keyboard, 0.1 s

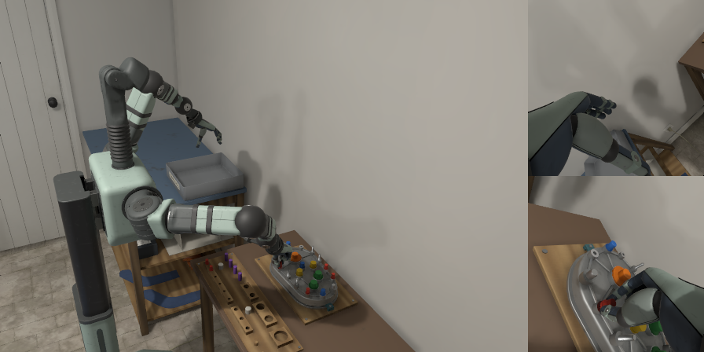R 87 1030 1260, 0 100 2, 68 -1 74, 1, tips 14 31 105, 13 51 106, 6 38 54, -9 36 49. L -211 762 1705, 0 100 0, -89 0 -46, 81, tips 13 10 103, 18 -89 104, 3 -89 105, -11 -90 102. Base. Camera 1108, 1 47 88, 100 -3 0

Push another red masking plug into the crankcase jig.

R> a1 x1
